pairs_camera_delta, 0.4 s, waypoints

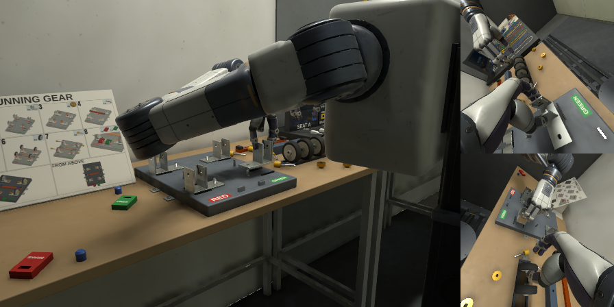R 242 -125 1130, 2 97 26, -94 10 -31, 42, tips 15 18 124, 24 75 125, 6 75 125, -10 40 66, -22 39 60. L 93 -29 1007, 2 97 25, -78 17 -60, 36, tips 15 -20 125, 23 -71 126, 6 -71 126, -10 -42 56, -22 -42 51. Base. Camera 1164, -2 -97 -25

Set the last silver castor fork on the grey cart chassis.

R: position x=+0 y=+0 z=+0 grip=+1 thumb thumb_x=+0 thumb_y=+0 thumb_z=+0 index index_x=+0 index_y=+0 index_z=+0 middle middle_x=+0 middle_y=+0 middle_z=+0 ring ring_x=+0 ring_y=+0 ring_z=+0 little little_x=+0 little_y=+0 little_z=-1 | L: position x=+1 y=+5 z=+2 rotation rx=+0.0 ry=+0.5 rz=+0.1 grip=-15 thumb thumb_x=+3 thumb_y=-33 thumb_z=-10 index index_x=-2 index_y=+16 index_z=-4 middle middle_x=-1 middle_y=+17 middle_z=-6 ring ring_x=-1 ring_y=+0 ring_z=+1 little little_x=+0 little_y=+0 little_z=+0
